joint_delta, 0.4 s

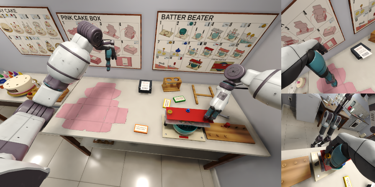R joints 76 64 -83 98 114 -92 -109, 504 -360 193, 1 -2 -100, -78 62 -2, 19, tips 21 38 153, 34 78 154, 8 76 154. L joints 53 39 -26 103 39 -92 28, 743 286 348, 0 0 -100, -100 0 0, 119, tips 21 13 152, 30 -130 154, 6 -130 154. Torso joints 568. Base. Camera 107 9 748, 68 8 -73, 12 -99 0

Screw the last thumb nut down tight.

R463599512563533759798481t501514496i498494498m500494498 L497500499498500502499500 T501 B500500500
